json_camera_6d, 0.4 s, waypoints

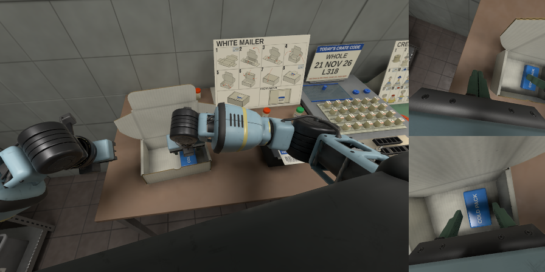R -63 48 615, -7 34 94, 97 -19 14, 69. L -287 66 504, -9 22 97, 97 -20 13, 0. Base. Head -15 52. Camera 1369, 0 -62 -79
{"right": {"position": [-0.063, 0.048, 0.615], "rotation": [-0.222, -0.920, 0.322, 0.972, -0.186, 0.141], "gripper": 0.069}, "left": {"position": [-0.287, 0.066, 0.504], "rotation": [-0.220, -0.956, 0.194, 0.972, -0.196, 0.132], "gripper": 0.000}, "base": [0.000, 0.000, 0.000], "head": [-0.262, 0.906]}

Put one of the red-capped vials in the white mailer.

{"right": {"position": [-0.028, 0.010, 0.568], "rotation": [-0.124, -0.925, 0.359, 0.991, -0.098, 0.091], "gripper": 0.069}, "left": {"position": [-0.287, 0.066, 0.504], "rotation": [-0.220, -0.956, 0.194, 0.972, -0.196, 0.133], "gripper": 0.005}, "base": [0.000, 0.000, 0.000], "head": [-0.261, 0.906]}
